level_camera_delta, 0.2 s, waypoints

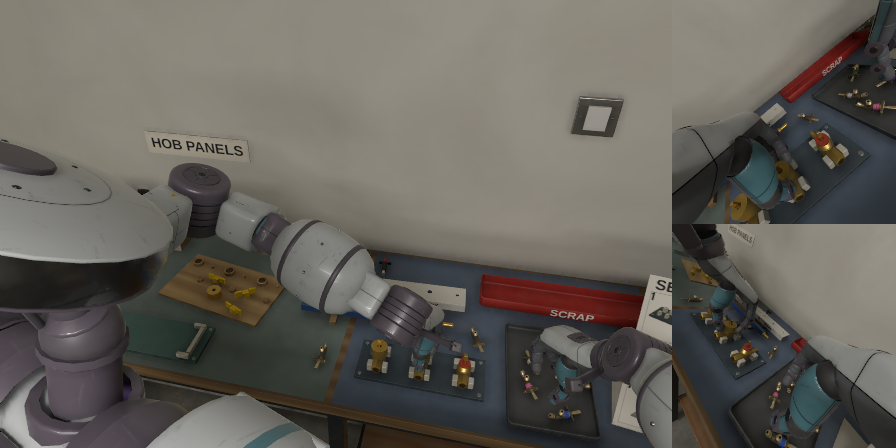R 372 857 655, -8 99 9, -19 -11 98, 28, tips 21 24 153, 22 91 155, 9 54 93. L 155 896 754, -1 100 1, -40 1 -92, 29, tips 22 -34 153, 34 -81 155, 9 -86 155. Base. Camera 954, -2 59 81, 100 3 0

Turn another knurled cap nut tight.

R501499500499502500499t500501500i500499500m500499499 L496500500499598500481t501478493i498514496m500513496 B500500500
